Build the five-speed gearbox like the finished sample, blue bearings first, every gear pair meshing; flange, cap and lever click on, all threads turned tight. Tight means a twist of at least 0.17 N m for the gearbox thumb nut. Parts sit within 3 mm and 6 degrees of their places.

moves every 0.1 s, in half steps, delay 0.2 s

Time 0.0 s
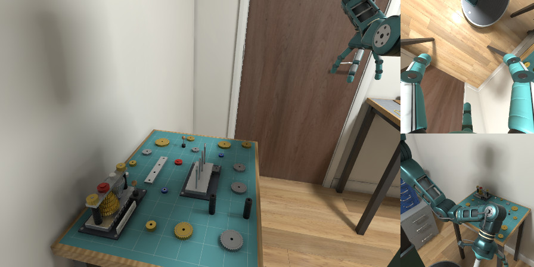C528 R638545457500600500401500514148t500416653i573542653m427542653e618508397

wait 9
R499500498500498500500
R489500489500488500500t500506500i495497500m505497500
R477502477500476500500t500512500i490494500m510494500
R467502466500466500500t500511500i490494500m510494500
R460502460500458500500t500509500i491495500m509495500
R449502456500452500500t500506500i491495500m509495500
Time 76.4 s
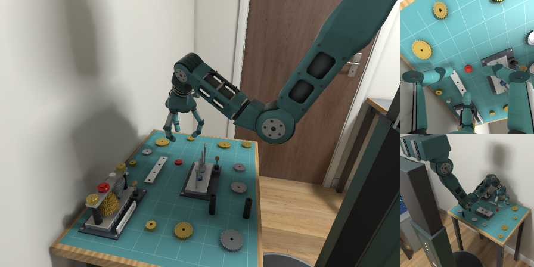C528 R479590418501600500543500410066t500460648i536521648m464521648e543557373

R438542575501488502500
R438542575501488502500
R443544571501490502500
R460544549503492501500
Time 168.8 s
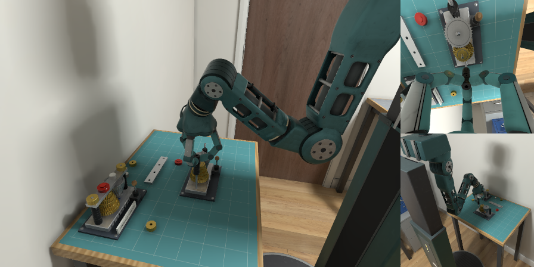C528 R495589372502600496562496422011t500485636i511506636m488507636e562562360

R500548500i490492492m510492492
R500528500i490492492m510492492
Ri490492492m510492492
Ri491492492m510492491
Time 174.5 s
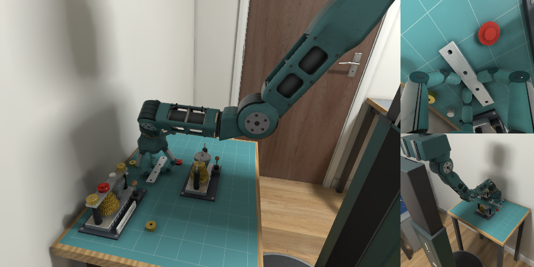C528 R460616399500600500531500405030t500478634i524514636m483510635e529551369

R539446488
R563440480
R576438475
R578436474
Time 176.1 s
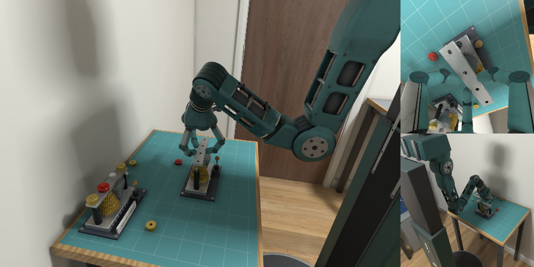C528 R496590388500600500532500405030t500478634i524514636m483510635e560561362

R497504499
R499506498501504502500
R500508500
R500510500
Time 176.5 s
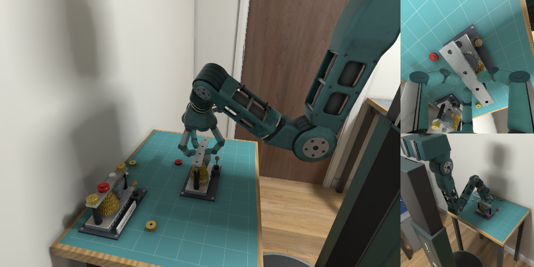C528 R495590388498600501528501404030t500478634i524514636m483510635e560561362

R500512500
R500514500
R500518500
R500522500
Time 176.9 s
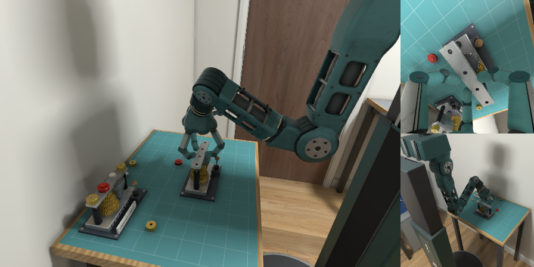C528 R495593388498600501528501404030t500478634i524514636m483510635e561561362

R500516500
hold
hold
hold
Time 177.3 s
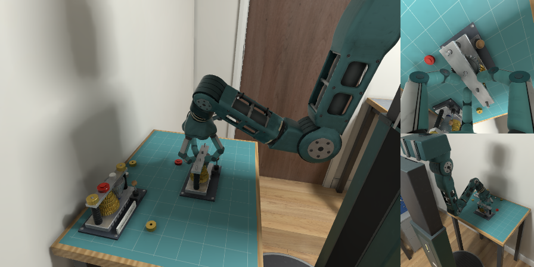C528 R495596388498600501528501404030t500478634i524514636m484509635e563562361

R500498500t500502499i490494495m506497496
Rt500498501i495497498m500500499
R500496500t500493502i499500500m493504501
R500492500t500491503i502501501m490506502
R500480500t500492502m490506502
R498466501t500497500m495503500
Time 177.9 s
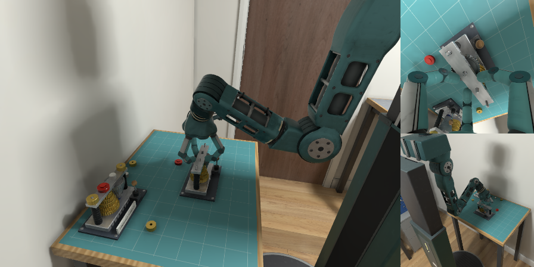C528 R495596388498600501528501404035t500474636i525514636m481511635e563562361

R500456500m498501500
R500452500
R500468500
hold
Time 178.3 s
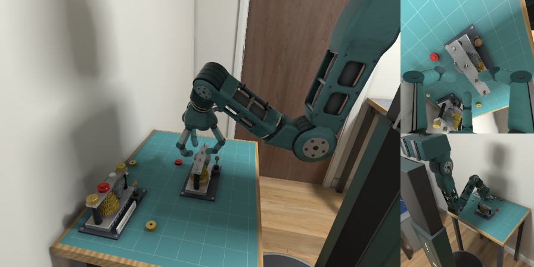C528 R495588388497600501528502404045t500469636i526515637m474515636e560561362

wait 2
Rt500498503i502501502m498501502
Rt500487511i511507511m489506511
Rt500468517i528516517m472516517
Rt500455513i538522513m462522513
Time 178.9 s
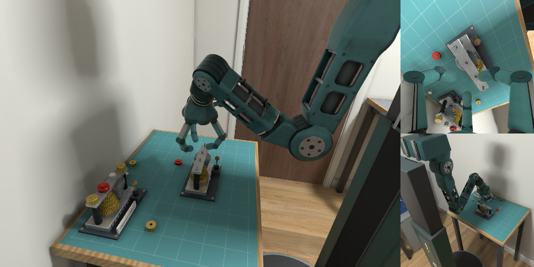C528 R495585388498600501528502404046t500469637i527515637m473515637e558561362

Ri534520505m466520505
Rt500476499i522513499m478512499
hold
hold
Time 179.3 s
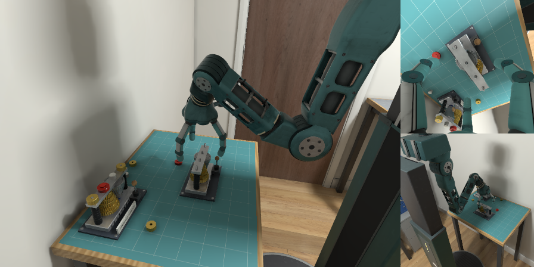C528 R495585388498600501528501404130t500426654i563536654m437536654e558561362

hold
hold
Rt500510500i495497500m505497500
Rt500513500i490494500m510494500
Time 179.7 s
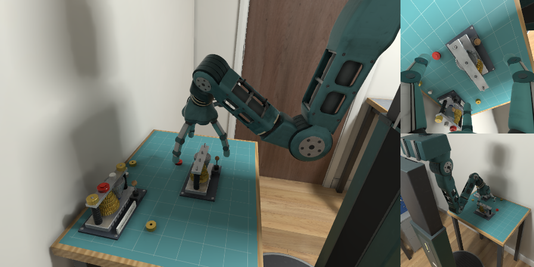C528 R495585388498600501528501404148t500416652i573542652m427542652e558561362

Rt500512500i490494500m511494500
Rt500508500i491495500m510494500
Rt500505500i490494500m510494500
Rt500504500i490494500m510494500
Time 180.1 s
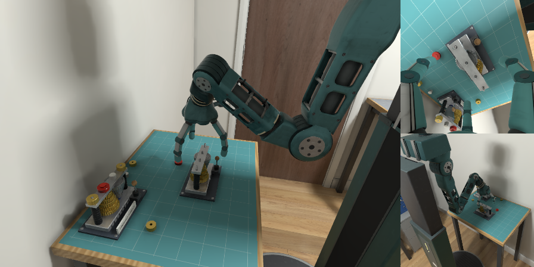C528 R495585388498600501528501404130t500428652i564537653m436537653e558561362

Rt500505500i490494500m510494500
Rt500507500i490494500m510494500
Rt500508500i490494500m510494500
Rt500508500i490494500m510494500
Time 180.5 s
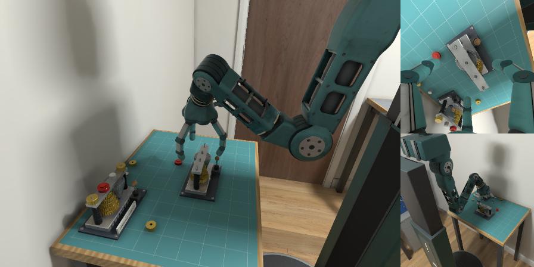C528 R495585388498600501528501404108t500434653i553530653m448530652e558561362

Rt500508500i490494500m510494500
Rt500508500i490494500m510494500
Rt500508500i489494500m510494500
Rt500510500i489494500m511494500
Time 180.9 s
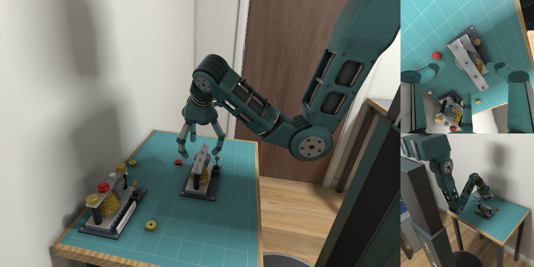C528 R495585388498600501528501404087t500443653i543525653m458524653e558561362

Rt500512500i489494500m511494500
Rt500512500i491495500m509495500
Rt500512500i495497500m505497500
Rt500513500i496498500m503498500
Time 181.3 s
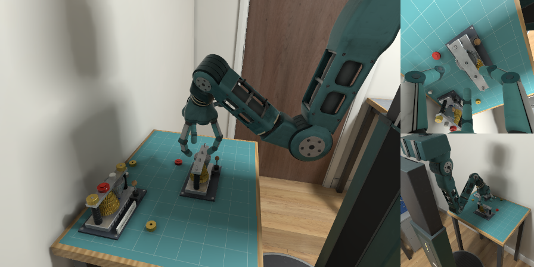C528 R495585388498600501528501404057t500456653i529517653m472516653e558561362

Rt500504499i494497498m505497498
Rt500515494i479488490m520488490
Rt500504500i500500499m499500500
Rt500509497i491495496m509495496
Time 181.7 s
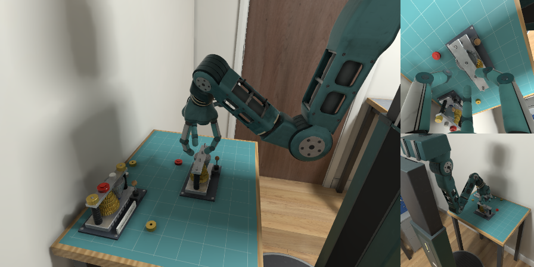C528 R495585388498600501528501404038t500470653i522513653m478513652e558561362

Rt500497503i511506505m489506505
Rm493504503
R493494503
R477486507500498500500
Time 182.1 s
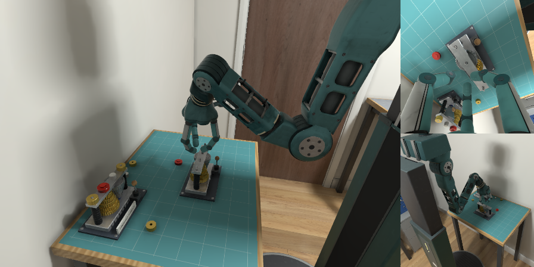C528 R495585388498600501528501404020t500478650i514508649m486508649e558561362

R454494515
R427514523501498502500
R412530528502498504500
R406534528
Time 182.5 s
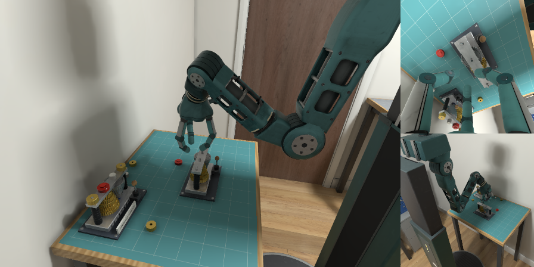C528 R490584390498600501529501404035t500474652i522513653m478513652e553560363

R406534530500498504500
R406534530500498506500
R406534530
R406534528502498504500
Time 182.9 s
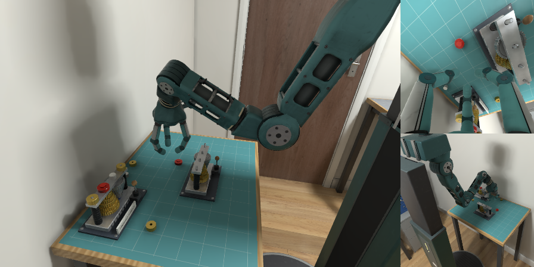C528 R473590395497600501530502404035t500474653i522513653m478513652e539556366

R407534527502498506500
R408534529500498506500
R426536524
R456538514502498504500
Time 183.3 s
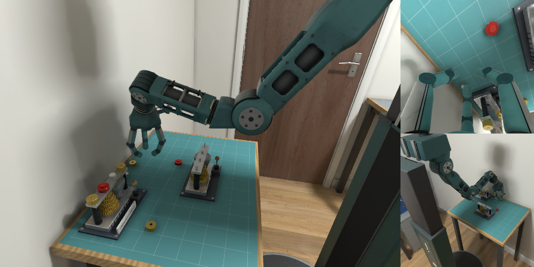C528 R451598402494600501531503405035t500474653i522513653m478513652e524548370

R483532505
hold
R499502498
hold
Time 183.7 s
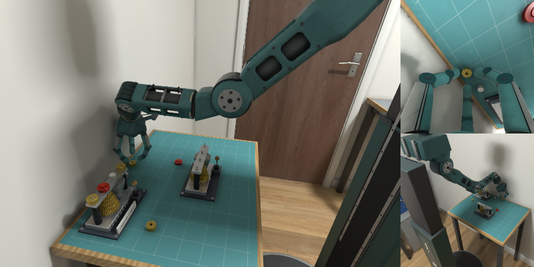C528 R440606406493600502532504405035t500474653i522513653m478513652e514540373

R500502500
hold
R500508500
R500518500
